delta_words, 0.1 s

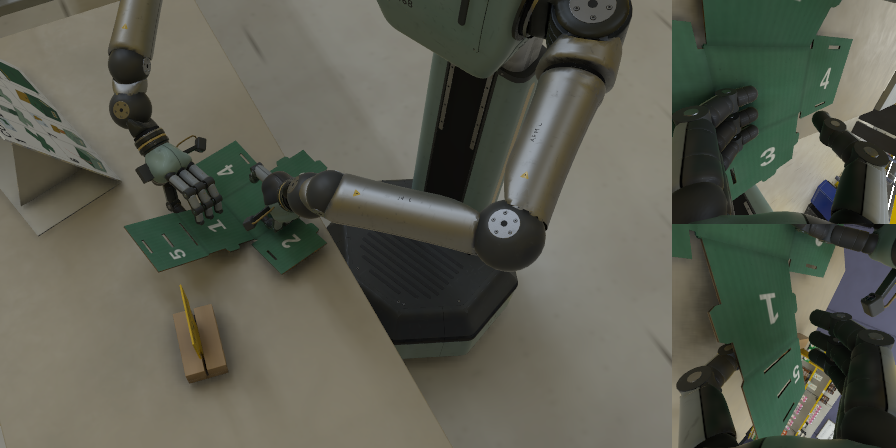R -253 1135 726, 52 52 -67, 56 -80 -19, 60, tips 0 -44 145, 23 34 146, 0 34 146, -23 34 146. L -134 1158 787, -41 76 51, -48 -65 59, 56, tips 0 39 145, 23 -34 146, 0 -35 146, -23 -35 146. Camera 1198, 0 85 53, 100 0 0

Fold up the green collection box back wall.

R right 2 up 6 away 9 tipnear 3 ccw 4 tipleft 4 close 4t500500499i500495500m500495500r500495500 L right 1 down 8 away 1 tipaway 0 open 10t500500500i500490501m500491501r500492501
